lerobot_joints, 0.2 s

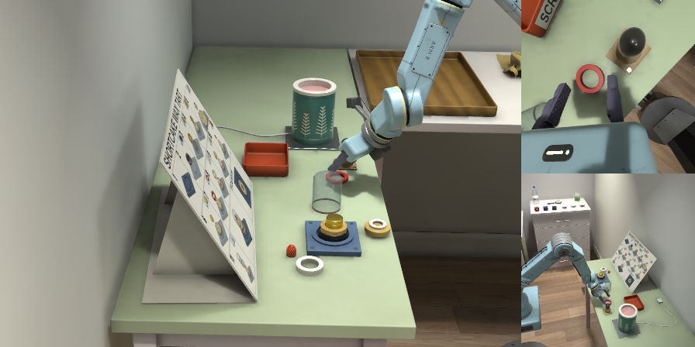R joints 15 42 21 121 85 -44 152, 578 -65 42, 44 -39 -81, -67 -74 -1, 59. Torso joints 491. Camera 753 1462 782, 1 -89 -46, -100 -2 1
{"j1.pos": 14.9, "j2.pos": 41.8, "j3.pos": 21.1, "j4.pos": 120.6, "j5.pos": 84.6, "j6.pos": -43.6, "j7.pos": 151.7, "grip.pos": 82, "t1.pos": 490.9}

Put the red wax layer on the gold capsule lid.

{"j1.pos": 14.8, "j2.pos": 42.2, "j3.pos": 21.0, "j4.pos": 120.2, "j5.pos": 84.5, "j6.pos": -43.6, "j7.pos": 151.6, "grip.pos": 82, "t1.pos": 490.9}
